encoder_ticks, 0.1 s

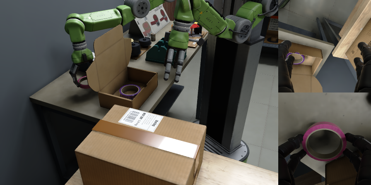R joints 2 39 24 30 153 112 -32, 667 -184 62, 2 15 -99, -99 11 -1, 79, tips 19 -48 147, 18 47 147, -18 47 147, -18 -49 148. L joints -2 -29 79 79 117 151 -11, 480 186 202, 26 0 -97, 62 77 17, 126, tips 18 74 147, 18 -74 147, -18 -74 147, -18 74 147. Torso joints 784. Base. Camera 1034 827 665, -45 -70 -55, -82 56 -5
2076,2491,2320,2386,3784,3317,1681,79,19,-48,147,18,47,147,-18,47,147,-18,-49,148,2027,1723,2944,2944,3378,3765,1923,126,18,74,147,18,-74,147,-18,-74,147,-18,74,147,784,0,0,2048

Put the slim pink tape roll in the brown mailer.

2081,2417,2460,2414,3696,3463,1598,62,18,-27,145,18,17,143,-18,15,142,-18,-15,142,2027,1723,2944,2944,3378,3765,1924,126,18,74,147,18,-74,147,-18,-74,147,-18,74,147,784,0,0,2048
